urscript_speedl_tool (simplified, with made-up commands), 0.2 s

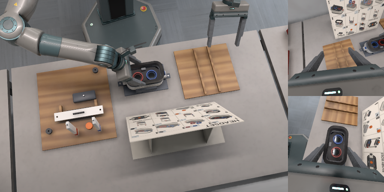R 8 1132 460, 50 86 9, 18 0 -98, 95. L 348 996 540, 2 82 -58, -100 0 -5, 105. Camera 1218, 2 95 30, 100 -2 0

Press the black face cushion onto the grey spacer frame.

right: speedl(in_tool([-0.016, -0.001, 0.026, 0.00, 0.00, 0.00]), a=5)
right: rq_move(85)
left: speedl(in_tool([0.000, 0.000, 0.000, 0.00, 0.00, 0.00]), a=5)
left: rq_move(46)
